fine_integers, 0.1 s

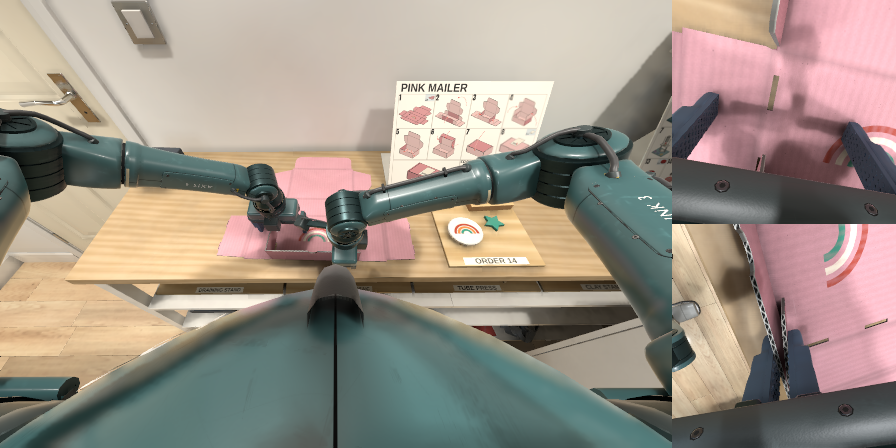R 397 -20 868, 23 -2 -97, 97 -3 23, 9. L 497 144 836, 21 -1 -98, -4 -100 0, 109. Base. Head 0 53. Camera 101 -1 1372, 61 0 -79, 0 -100 0
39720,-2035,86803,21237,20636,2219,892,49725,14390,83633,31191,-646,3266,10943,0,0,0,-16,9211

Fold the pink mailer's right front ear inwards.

39839,-1832,86708,21198,20780,2142,2392,49758,14419,82264,31200,-724,3241,11000,2,-1,1,-33,9200
